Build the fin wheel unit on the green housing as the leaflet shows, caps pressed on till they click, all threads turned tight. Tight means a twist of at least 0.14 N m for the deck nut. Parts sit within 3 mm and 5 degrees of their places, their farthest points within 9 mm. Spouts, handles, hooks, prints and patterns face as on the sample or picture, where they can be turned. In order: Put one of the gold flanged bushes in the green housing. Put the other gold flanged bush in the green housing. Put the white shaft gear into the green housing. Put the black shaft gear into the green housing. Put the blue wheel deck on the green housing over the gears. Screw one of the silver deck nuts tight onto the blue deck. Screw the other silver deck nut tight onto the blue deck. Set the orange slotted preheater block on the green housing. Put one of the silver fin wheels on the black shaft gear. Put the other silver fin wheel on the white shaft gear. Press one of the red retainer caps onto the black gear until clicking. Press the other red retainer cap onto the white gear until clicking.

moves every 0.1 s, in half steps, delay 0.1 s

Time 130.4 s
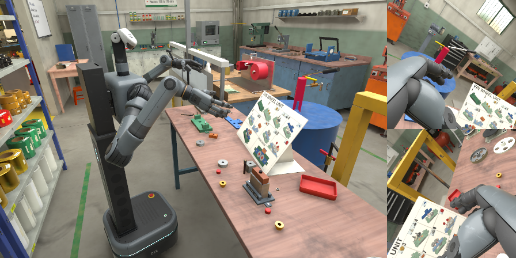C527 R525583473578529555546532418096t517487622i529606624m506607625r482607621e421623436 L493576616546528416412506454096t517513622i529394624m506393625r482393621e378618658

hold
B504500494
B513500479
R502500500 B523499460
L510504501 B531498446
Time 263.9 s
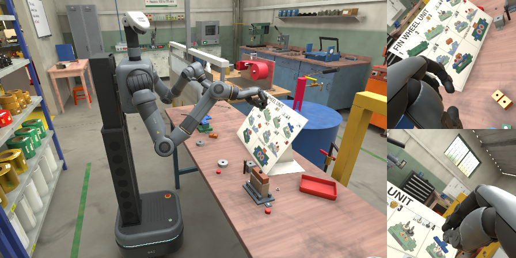C527 R573595487564576498576436498000t516541623i524552625m506550624r487541561e461635470 L523617571507600496414508550011t518473608i526434609m506456575r487460566e448628632

L549410521489496481500
L552418532489496479500
L555426542488494475500
L556436554486492473500
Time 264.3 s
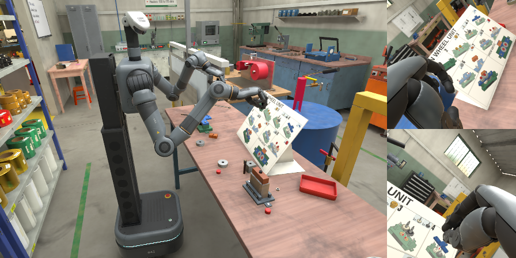C527 R573595487564576498576436498000t516541623i524552625m506550624r487541561e461635470 L534597576520597489414523546011t518473608i526434609m506456575r487460566e458623631

L554446564484492471500
L545462575484494467500
L534476585486494467500
L516490587486492469500
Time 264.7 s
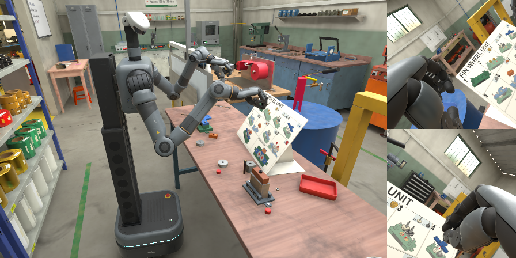C527 R573595487564576498576436498000t516541623i524552625m506550624r487541561e461635470 L546585589541589480420546538011t518473608i526434609m506456575r487460566e457623633

L498500582488492473500
L484504561493496482500
L479504539497498490500
L489504517
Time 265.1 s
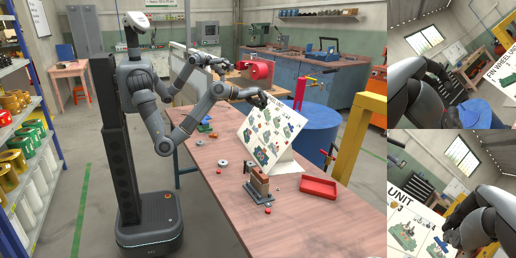C527 R573594487564576498576436498000t516541623i524552625m506550624r487541561e461635470 L547583606558578476428563530011t518473608i526434609m506456575r487460566e445629635

L498502504
hold
hold
hold
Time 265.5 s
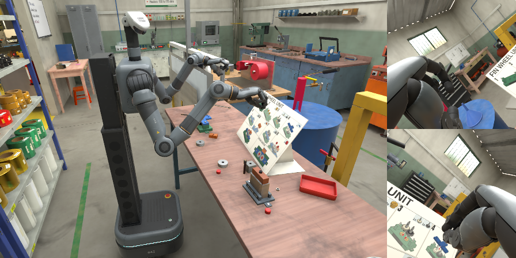C527 R573595487564576498576436498000t516541623i524552625m506550624r487541561e461635470 L546584608559577475429564530011t518473608i526434609m506456575r487460566e442629635

Le491492521
Le481480547
Le476470559
L498502502e474466558
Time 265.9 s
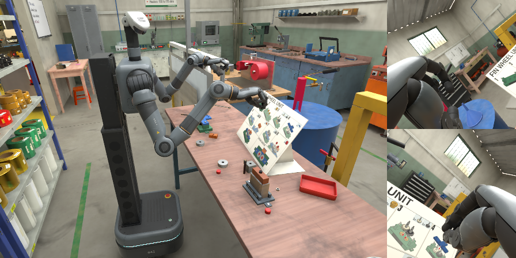C527 R573595487564576498576436498000t516541623i524552625m506550624r487541561e461635470 L546584608559577476429564530011t518473608i526434609m506456575r487460566e440627640

Le474462554
Le479466543
hold
hold
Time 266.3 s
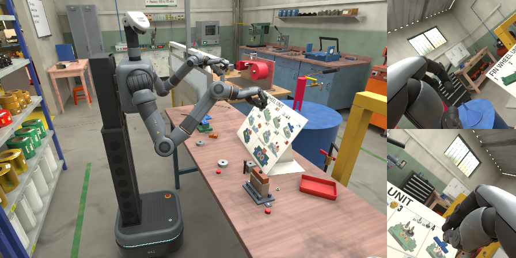C527 R573594487564576498576435498000t516541623i524552625m506550624r487541561e461635470 L545584608559577476429564530011t518473608i526434609m506456575r487460566e435620651

hold
B500500498
L500500500 B500500493
B500500484
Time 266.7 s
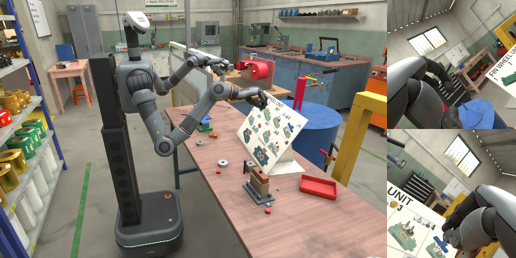C527 R573595487564576498576436498000t516541623i524552625m506550624r487541561e461635470 L546584608559577475430564530011t518473608i526434609m506456575r487460566e435619652

B500500475
R498500496 B500500468
L502500496 B500500462
B500500456
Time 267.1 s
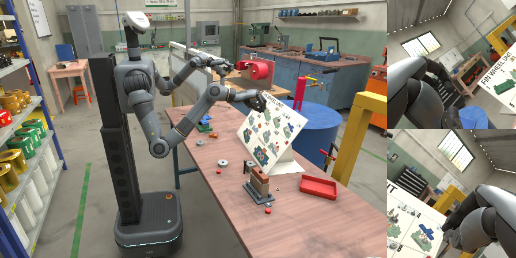C527 R568595474564576493576436492000t516541623i524552625m506550624r487541561e456635466 L550584597557577471432564535011t518473608i526434609m506456575r487460566e442619650

B500500450
R500500498 B500500445
L498498498 B500500439
R498500498 B500500434
